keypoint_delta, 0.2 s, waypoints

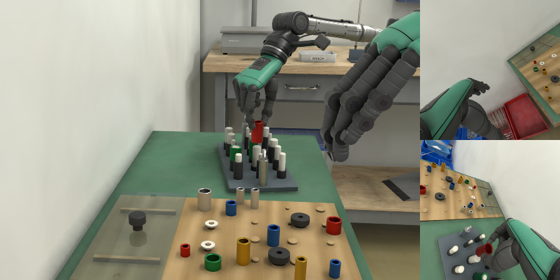R 100 282 988, -1 100 1, -75 0 -66, 11, tips 15 27 124, 15 62 125, 7 45 63, -10 42 56, -22 41 51. L 168 132 406, 0 100 -1, 100 0 -2, 96, tips 15 12 123, 21 -106 124, 4 -106 125, -13 -107 122, -28 -104 102. Base. Camera 1227, 0 31 95, 100 -1 0

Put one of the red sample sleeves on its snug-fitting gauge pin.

R502508512491501493508501507t501514496i502485495m500500500r500500500l500500500 L500500500 B500500500
